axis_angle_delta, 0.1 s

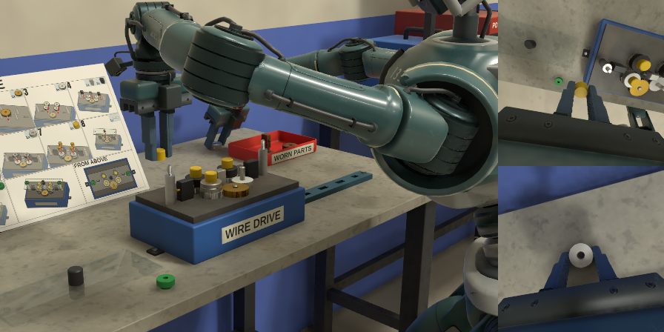R 653 -513 21, 43 -20 -88, -43 -90 -1, 39. L 489 170 194, 0 0 -100, -44 -90 0, 21. Base. Camera -4 1191 514, 30 -91 -29, -95 -31 0

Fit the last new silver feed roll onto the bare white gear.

right position: -0.5 1.1 2.6; gripper: 2.6
left position: 0.0 0.0 0.0; gripper: 0.9
base: 0.0 0.0 0.0
